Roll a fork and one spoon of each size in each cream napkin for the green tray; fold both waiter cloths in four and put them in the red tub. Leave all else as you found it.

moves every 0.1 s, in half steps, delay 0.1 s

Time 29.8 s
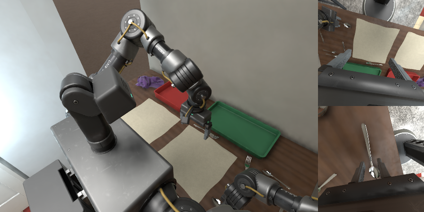C543 R558724305500600500416501447035e598626268 L526643362500600500432500573110e479548399

hold
R500500500
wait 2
R500504500
R500508500
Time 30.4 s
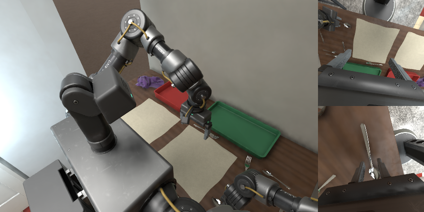C543 R558725305500600501415501447035e598626268 L526643362500600500432500573110e479548399

R498514500
R498518500500500500497
R500522500
R500522500500500500495
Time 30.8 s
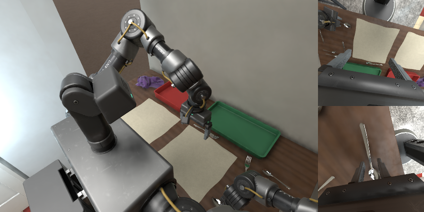C543 R558727305500600500415501447035e598628268 L526643362500600500432500573110e479548399

R500520500500500500495
R500514500500500500495
R500508500
hold
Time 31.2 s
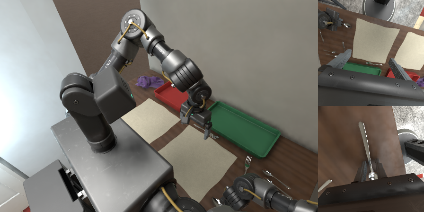C543 R558731305500600500415500447025e597631268 L526643362500600500432500573110e479548399

hold
R500500500500500500495
hold
R500500500500500500495
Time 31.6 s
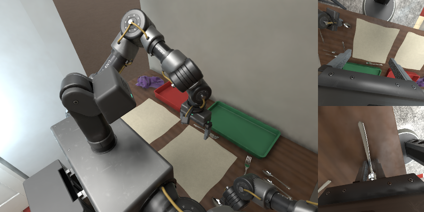C543 R558731305500600500415500447020e597631268 L526643362500600500432500573110e479548399

hold
R498500500500500500495
hold
R500500500500500500497
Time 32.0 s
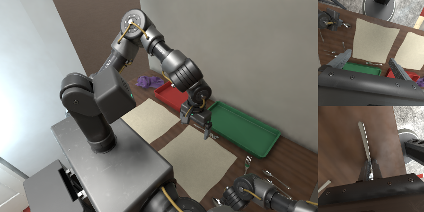C543 R558731305500600500415500447010e597631268 L526643362500600500432500573110e479548399

hold
R500498500500500500497
hold
hold
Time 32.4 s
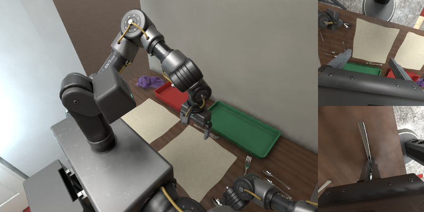C543 R558731305500600500415500447006e597631268 L526643362500600500432500573110e479548399

R500500500500500500504
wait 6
R498494502 L497502508500498500500
R498486504 L493504517500494500500
R499472508 L486508531500488500500
R499462510 L479512544500484500500
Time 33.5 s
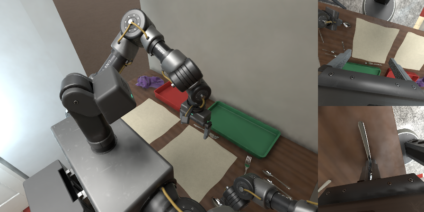C543 R558730305500600500415500447006e597631268 L525643363500600500431500572110e479548400

R499454514 L476514554500482500500
R497454518 L474518558500480500493
R496460530500498500500 L479520564500478500500
R493470547500496500500 L483526567500476500488
